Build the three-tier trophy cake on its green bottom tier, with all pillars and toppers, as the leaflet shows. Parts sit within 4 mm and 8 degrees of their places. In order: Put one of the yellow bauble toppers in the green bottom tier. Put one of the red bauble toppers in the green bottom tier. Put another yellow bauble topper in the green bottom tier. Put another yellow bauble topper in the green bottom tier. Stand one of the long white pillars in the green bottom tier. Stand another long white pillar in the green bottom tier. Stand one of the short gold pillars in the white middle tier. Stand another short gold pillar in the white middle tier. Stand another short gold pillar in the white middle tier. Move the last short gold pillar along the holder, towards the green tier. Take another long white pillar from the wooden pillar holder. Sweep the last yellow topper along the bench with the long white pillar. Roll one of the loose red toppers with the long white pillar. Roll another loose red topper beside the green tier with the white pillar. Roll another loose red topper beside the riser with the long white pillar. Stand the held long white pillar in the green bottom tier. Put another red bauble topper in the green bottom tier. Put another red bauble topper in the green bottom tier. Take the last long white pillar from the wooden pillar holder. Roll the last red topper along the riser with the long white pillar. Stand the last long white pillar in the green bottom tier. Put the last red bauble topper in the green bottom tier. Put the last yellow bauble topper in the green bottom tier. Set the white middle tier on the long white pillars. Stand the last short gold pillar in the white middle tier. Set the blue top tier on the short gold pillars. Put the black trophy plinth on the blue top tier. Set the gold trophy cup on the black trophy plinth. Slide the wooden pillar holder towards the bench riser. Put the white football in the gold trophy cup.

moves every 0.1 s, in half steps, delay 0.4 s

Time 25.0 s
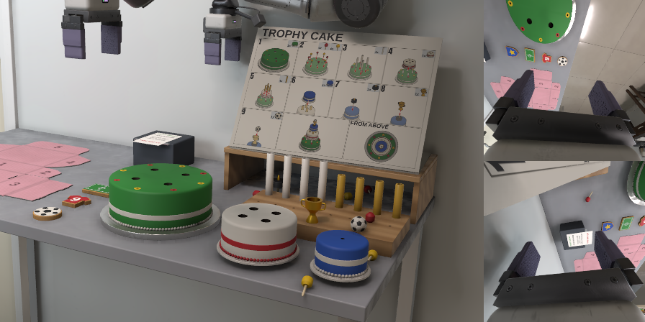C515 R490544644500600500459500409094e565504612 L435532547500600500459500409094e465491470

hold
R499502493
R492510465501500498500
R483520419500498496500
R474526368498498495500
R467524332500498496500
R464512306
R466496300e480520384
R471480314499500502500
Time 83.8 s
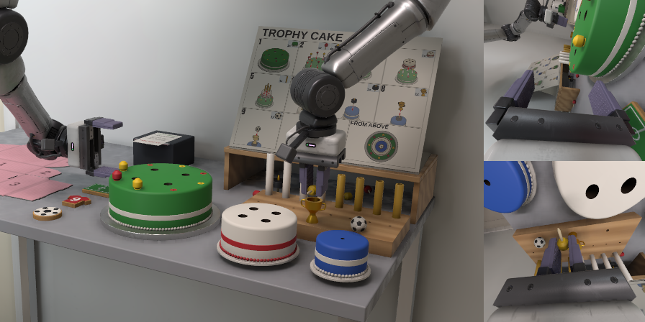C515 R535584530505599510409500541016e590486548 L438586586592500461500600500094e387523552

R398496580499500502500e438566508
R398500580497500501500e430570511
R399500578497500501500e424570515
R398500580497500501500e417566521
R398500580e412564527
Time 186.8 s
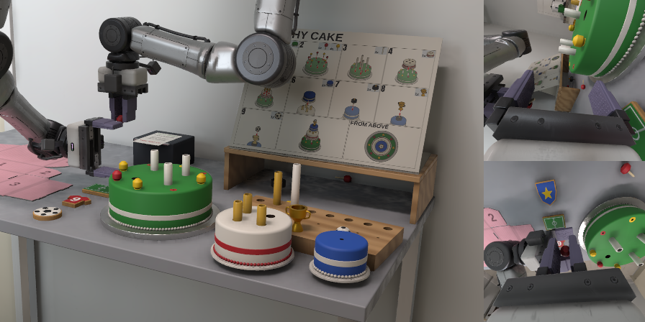C515 R438572598501600500592500461018e513534567 L438586586592500461500600500094e382531544

R560514471
R560532462500500500497
R554548455500500500496e565488465
R550556455500500500508
R533550467
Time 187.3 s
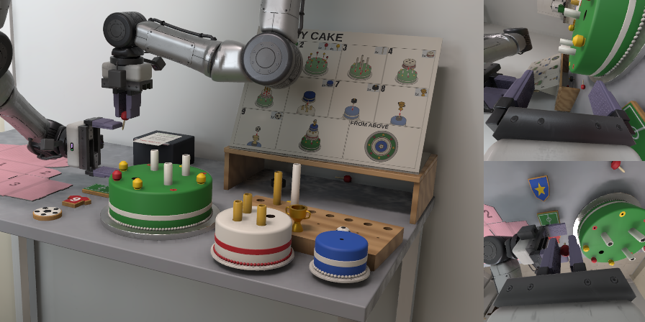C515 R443570594500600500592500461017e519533564 L438586586592500461500600500094e382531544

R516540485
R502522496
hold
hold
hold
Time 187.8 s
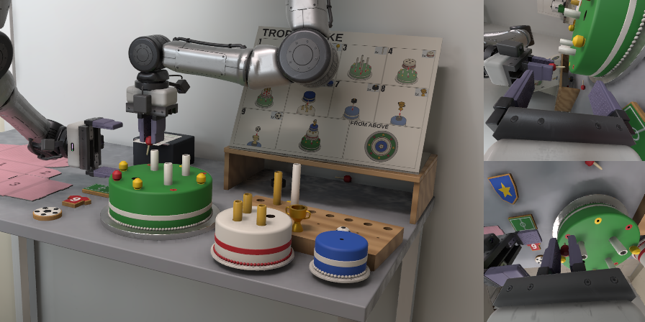C515 R457581583500600500592500461016e534531557 L438586585592500461500600500094e382531544

hold
R500500500
R500498500504500497500
R499496497511500490500
R498494495518500484500
R498492495523500480500
R499490497520500481500
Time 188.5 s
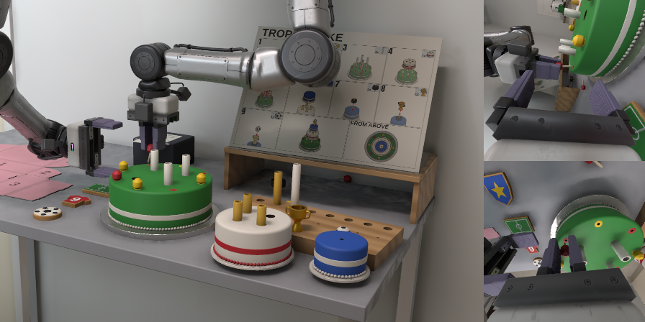C515 R457584583500600500592500461017e534531557 L438586586592500461500600500094e382531544

R499492497516500485500
R499494497511500492500
hold
hold
hold
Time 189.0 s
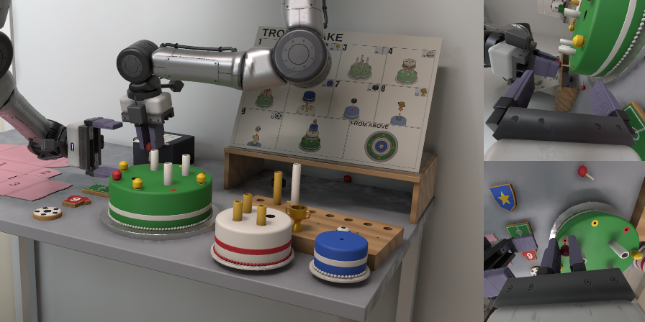C515 R457582582514598516592493461017e530531556 L438586586592500461500600500094e382531544

hold
hold
R501508503498500499500
R501516503
R499516502
R500514500
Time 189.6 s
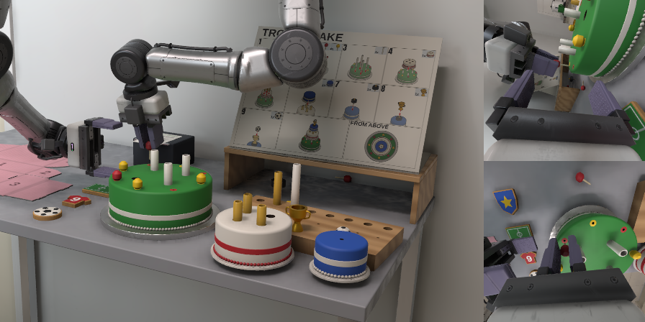C515 R457581582517596520591492460017e528531555 L438586586592500461500600500094e382531544

hold
hold
hold
R500516500
R500530500500500500510
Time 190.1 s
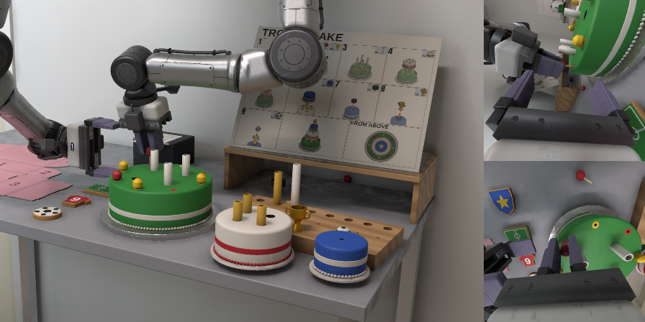C515 R457585582518596519591491461017e528531556 L438586586592500461500600500094e382531544

R499522502500500500508
hold
R500500500
hold
hold
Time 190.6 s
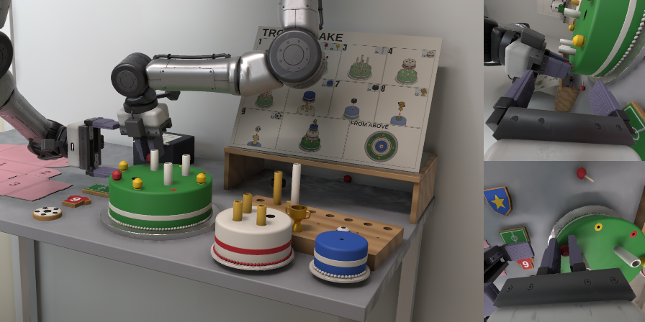C515 R457589582518596519591491460017e528531557 L438586586592500461500600500094e382531544

hold
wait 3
R503474504497494501500
R509450509495486502500
R526444524488470503500
R543454540483456503500
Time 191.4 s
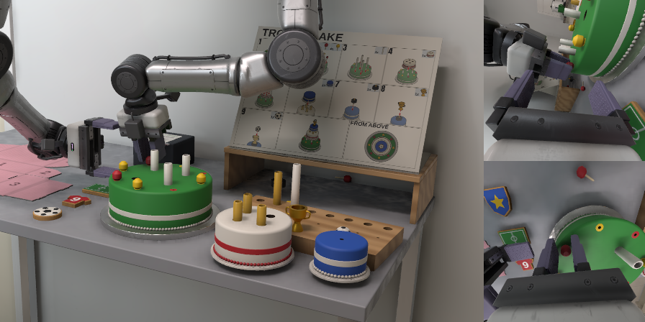C515 R457589582518597519591491460025e528531557 L438586586592500461500600500094e382531544

R561476562482450505500e577504563
R573500574482452505503e587498574
R574532573484452506500e587490579
R563560563485454508500
R544586543488462507500
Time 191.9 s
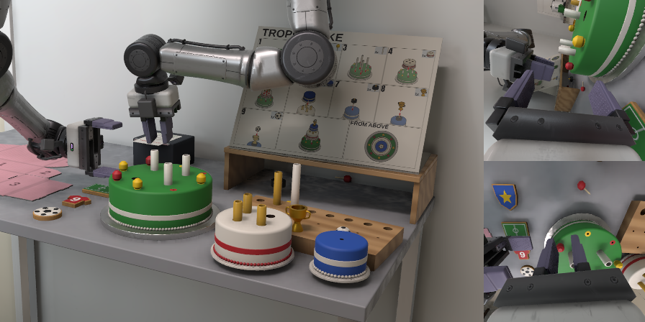C515 R462579586512598514598491481025e536532562 L438586585592500461500600500094e382531544

R526596525490470506500
R513580510494480504500
R508554506496488503500
R505526503499494502500
hold
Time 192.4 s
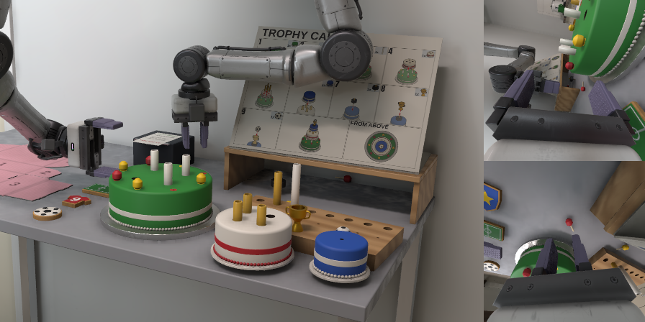C515 R478589603502600503597497523028e555530582 L438586586592500461500600500094e382531544

hold
hold
hold
hold
hold
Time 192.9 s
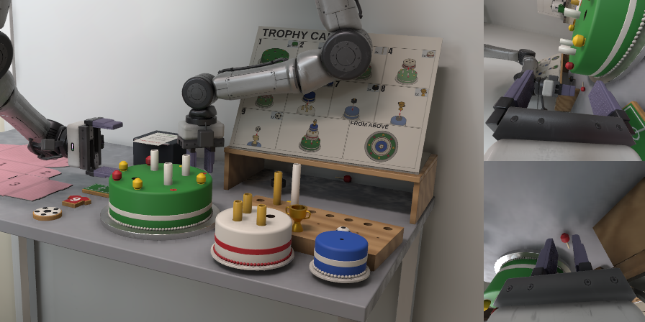C515 R480602605500600500594500534028e556530586 L438586586592500461500600500094e382531544

R499518502
R499534502e486506496
R497540501e482506496
R498538499e483506499
R499532502500498500500e487504500
R500524500
R500512500
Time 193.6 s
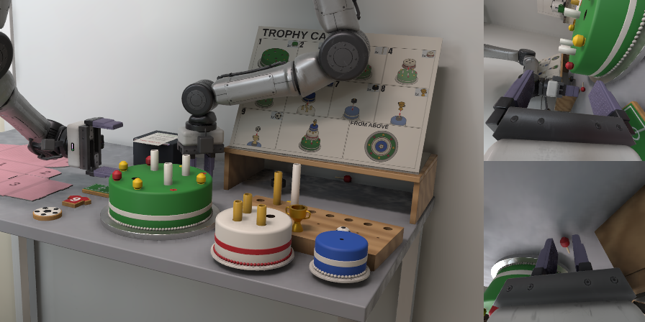C515 R480607605500600500594500534028e554530586 L438586586592500461500600500094e382531544

hold
hold
R500500500500500500497
hold
R500500500500500500496
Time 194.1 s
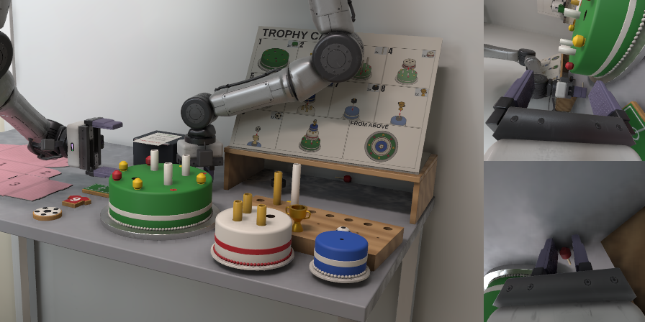C515 R480613605500600500594500535028e551531586 L438586586592500461500600500094e382531544

hold
R500500500
R500500500500500500497
hold
R500500500500500500497
hold
R500500500500500500497
hold
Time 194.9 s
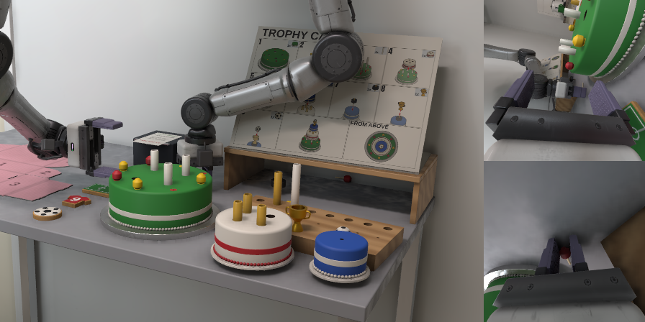C515 R480613605500600500594500535021e551531586 L438586586592500461500600500094e382531544

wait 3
R500472500
R498442499500502500500
R486428498500512500500
R469428492498524499500
R437428483500542500500
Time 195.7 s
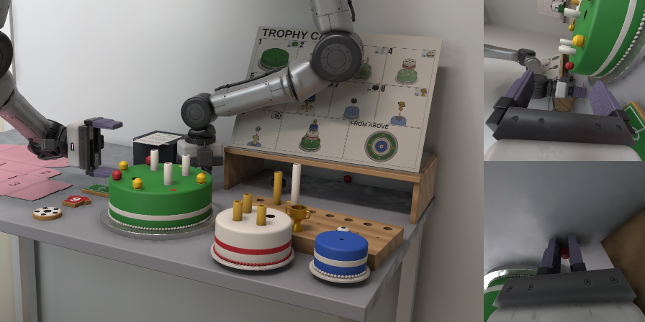C515 R480613605500600500594500535017e551531586 L438586586592500461500600500094e382531544

R413430479500558500500e422520441
R397430474500568500500e398518430
R397432475500568500500e388512432
R404442483500558500500
R413456492500542500500
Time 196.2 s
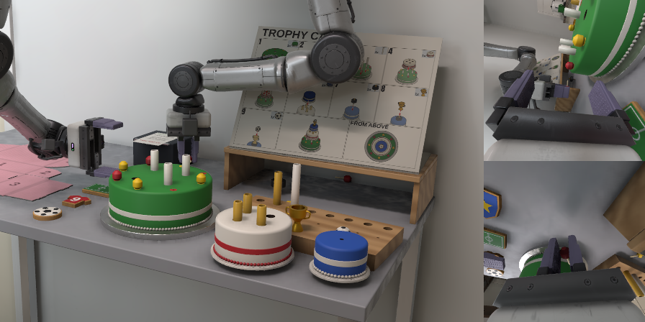C515 R471594603500600500599500512017e550532582 L438586586592500461500600500094e382531544

R424474502500522500500
R436484509
R458480509
R479470503500500500500
R490466493
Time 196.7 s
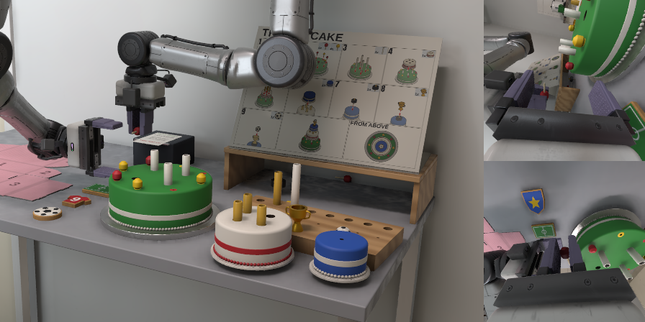C515 R446579598500600500593500462017e523534567 L438586586592500461500600500094e382531544

R492470483
R492480479
R499490479
R518494484e516498481
R544496486
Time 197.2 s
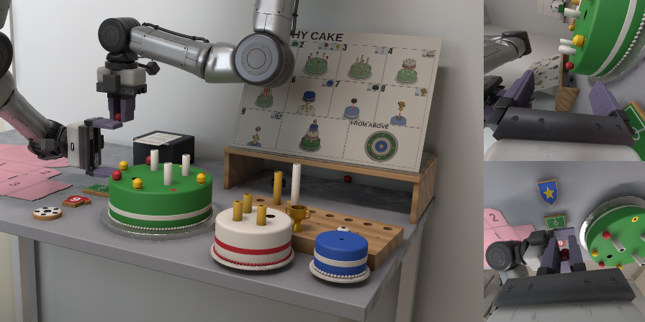C515 R437572599500600500592500461017e513534568 L438586586592500461500600500094e382531544

R572504474
R590514460
R603524447
R608530440
R610532437e616462455
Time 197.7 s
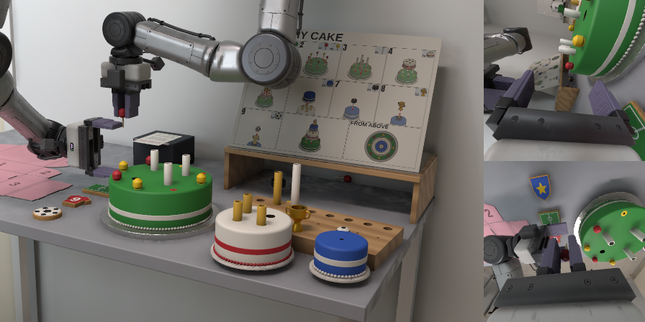C515 R443569594500600500592500461017e516534564 L438586586592500461500600500094e382531544

R607532438
R597530444
R580528456
R551530471
R525530485
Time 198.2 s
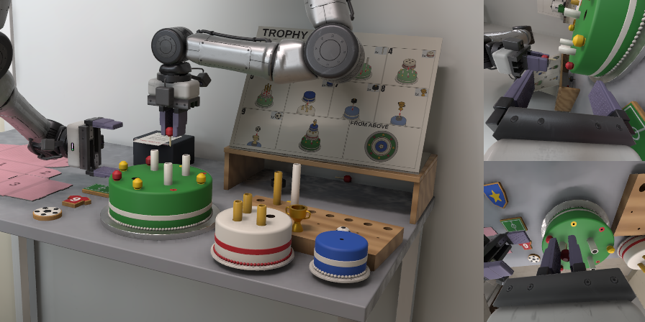C515 R470576579500600500592500461017e545528554 L438586586592500461500600500094e382531544

R507520494
hold
hold
hold
hold
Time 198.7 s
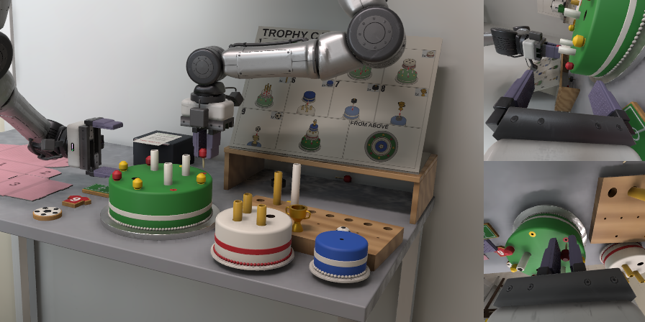C515 R486584571500600500592500461017e563520551 L438586586592500461500600500094e382531544

R500502500504500502500
R500504500507500503500
R501506498508500502500
R499508497508500502500
R498510499505500503500
R500512500
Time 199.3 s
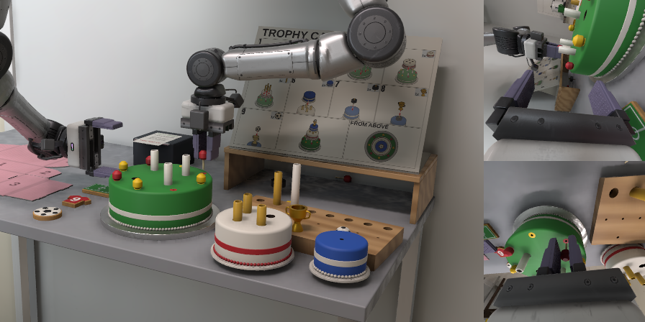C515 R486585571499600502592502461017e563519551 L438586586592500461500600500094e382531544

R502510501
hold
hold
hold
R500514500
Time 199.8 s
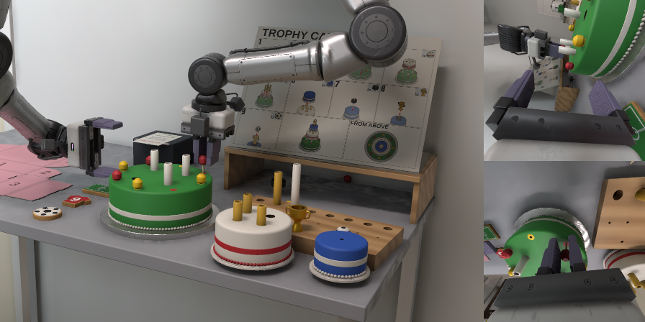C515 R486587570497600506592505461017e564519550 L438586586592500461500600500094e382531544

R500526500500500500508
R499520502
hold
hold
R501500498
hold
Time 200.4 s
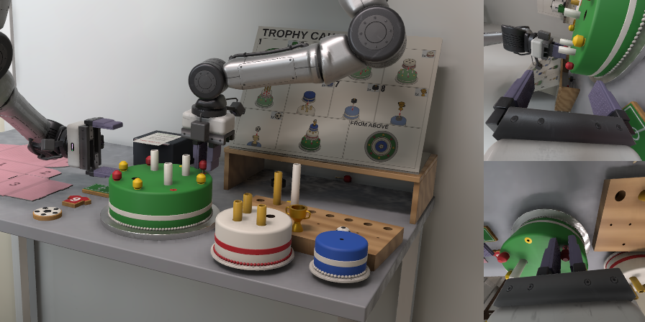C515 R486590570497600506592505461017e563520551 L438586586592500461500600500094e382531544

hold
hold
R503480499
R510462498
R532466493
R558480490499502497500e548466492
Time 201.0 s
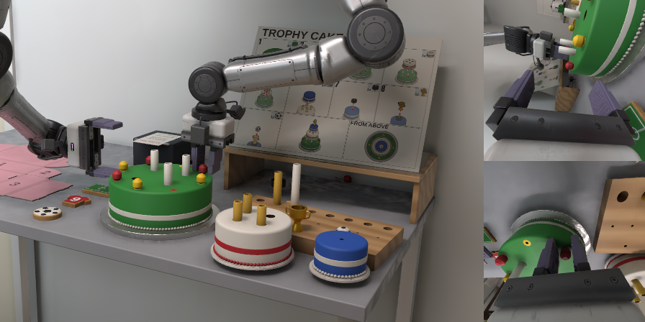C515 R486591570497600506592505461025e563520551 L438586586592500461500600500094e382531544

R584488487500502496500
R603488483500502496500
R616486480502502496500
R618484480502504496500
R607486480
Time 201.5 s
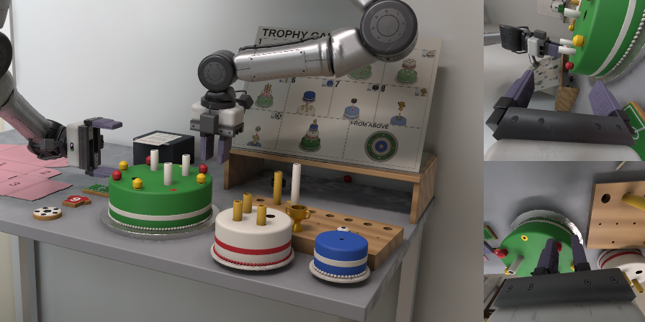C515 R492585569498600506592504461025e570515550 L438586586592500461500600500094e382531544

R594490483499502497500
R570492487499502497500
R545494493499502497503
R520498496
hold
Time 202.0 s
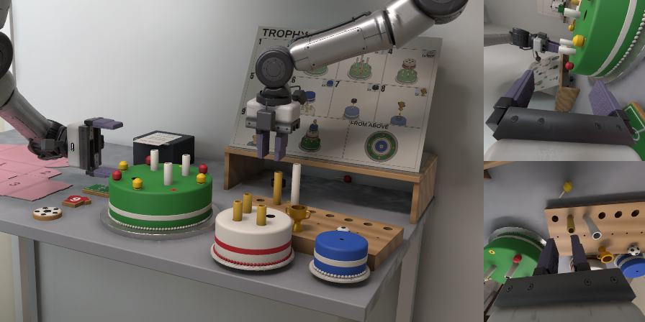C515 R521581564501600507591502459025e592496554 L438586586592500461500600500094e382531544

hold
hold
hold
hold
R500514500
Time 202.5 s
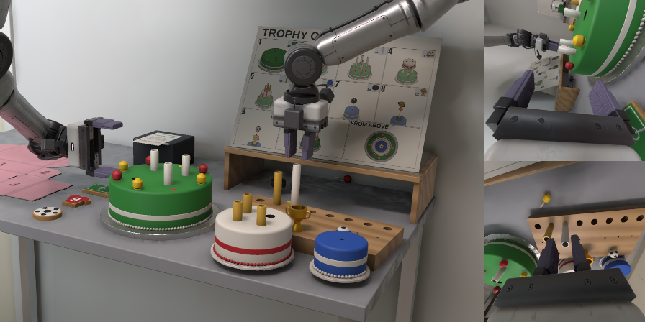C515 R532580562503600506591500457027e599489557 L438586586592500461500600500094e382531544

R500528500
R499530502
R500522500
hold
R500504500
hold
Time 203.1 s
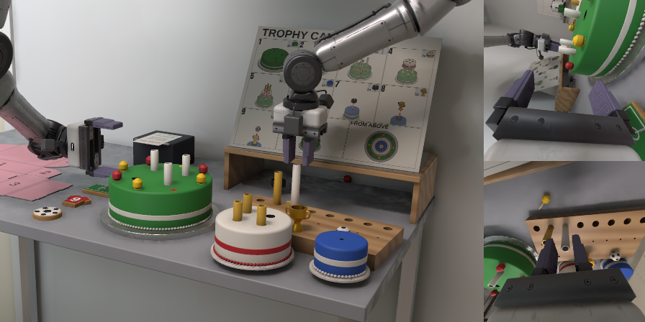C515 R532584563503600506591500458028e598490557 L438586586592500461500600500094e382531544

R500500500501500498495
hold
hold
hold
R500500500500500500495
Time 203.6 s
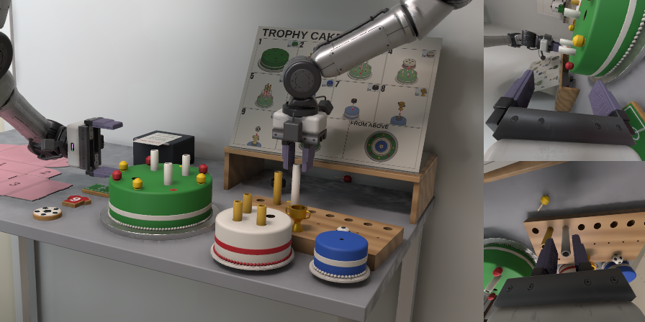C515 R532586563503600506591500458028e597492557 L438586586592500461500600500094e382531544

hold
R500500500500500500495
hold
R500500500500500500495
hold
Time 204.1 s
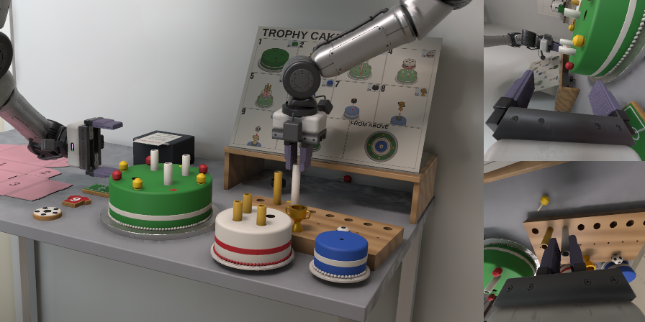C515 R532586563504600506591499458018e597492557 L438586586592500461500600500094e382531544

R500500500500500500495
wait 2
R497500492
R492500483
R491500478
R489500477
R487500472
R489500468
R491500472
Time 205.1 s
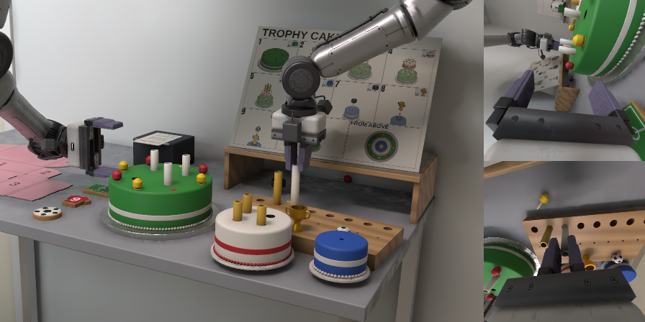C515 R531586561504600507591499458015e596492555 L438586586592500461500600500094e382531544

R491500476
R495500482
hold
hold
hold
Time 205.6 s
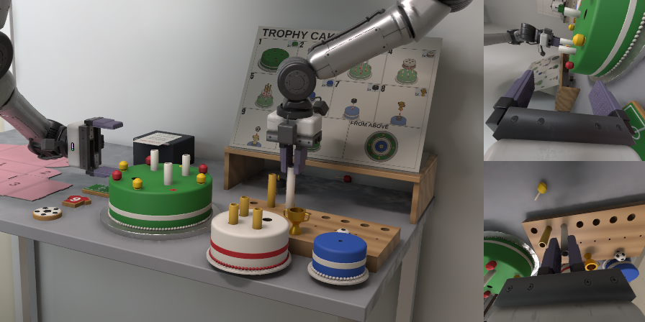C515 R529586557504600507591500457015e594493552 L438586586592500461500600500094e382531544

hold
hold
hold
hold
hold
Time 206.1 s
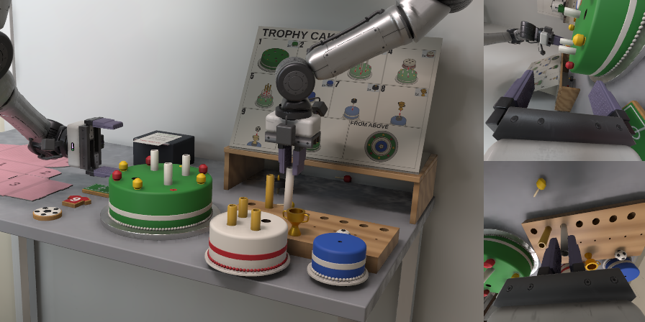C515 R528586556503600507590500457015e594493551 L438586586592500461500600500094e382531544

hold
hold
hold
hold
hold
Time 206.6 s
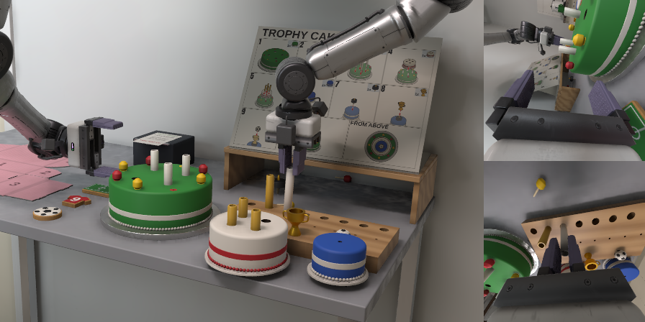C515 R528586556503600507591500457015e594493551 L438586586592500461500600500094e382531544

hold
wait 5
R496500485
R493500477
R492500474497500501500e493496481
R495500478
